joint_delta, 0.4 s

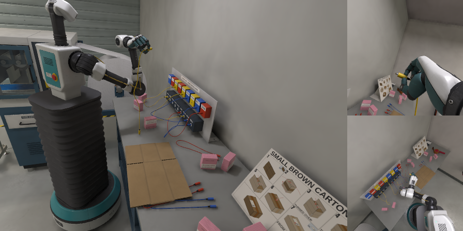R joints 49 27 132 -83 -105 17, 209 -461 569, 0 -85 -53, -37 -49 79, 0, tips 18 35 107, 19 55 109, 6 43 65, -10 40 58, -21 38 54. Torso joints 435. Base. Camera -708 -1115 764, 79 39 -47, 49 -87 9

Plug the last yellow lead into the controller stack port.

R445430489430523554500t503527479i507472476m500500500r500500500l501500500 B500500500
